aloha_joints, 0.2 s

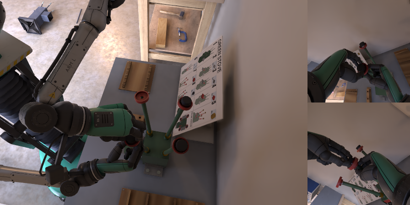R joints 19 5 -34 64 143 -38 -36, 493 112 346, -9 98 18, 99 7 9, 0, tips 17 48 121, 25 53 125, 5 44 122, -10 43 56, -22 42 51. L joints 88 19 -102 98 45 -108 117, 491 85 398, 11 21 -97, -73 -65 -23, 23, tips 15 -30 124, 24 -68 126, 6 -68 125, -10 -41 66, -21 -39 59. Torso joints 448. Base. Camera 633 -29 883, -26 42 -87, 84 55 2
[1.533, 0.334, -1.779, 1.704, 0.790, -1.884, 2.050, 0.24, 0.015, -0.030, 0.124, 0.024, -0.068, 0.126, 0.006, -0.068, 0.125, -0.010, -0.041, 0.066, -0.021, -0.039, 0.059, 0.329, 0.087, -0.591, 1.117, 2.496, -0.658, -0.628, 0.00, 0.017, 0.048, 0.121, 0.025, 0.053, 0.125, 0.005, 0.044, 0.122, -0.010, 0.043, 0.056, -0.022, 0.042, 0.051, 0.448, 0.000, 0.000, 0.000]

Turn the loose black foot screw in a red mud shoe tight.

[1.541, 0.355, -1.788, 1.741, 0.778, -1.854, 2.011, 0.05, 0.020, -0.067, 0.106, 0.021, -0.046, 0.118, 0.005, -0.047, 0.115, -0.010, -0.041, 0.063, -0.021, -0.039, 0.056, 0.326, 0.094, -0.583, 1.114, 2.499, -0.652, -0.628, 0.00, 0.022, 0.081, 0.100, 0.018, 0.032, 0.114, 0.004, 0.031, 0.112, -0.010, 0.044, 0.055, -0.021, 0.041, 0.052, 0.448, 0.000, 0.000, 0.000]
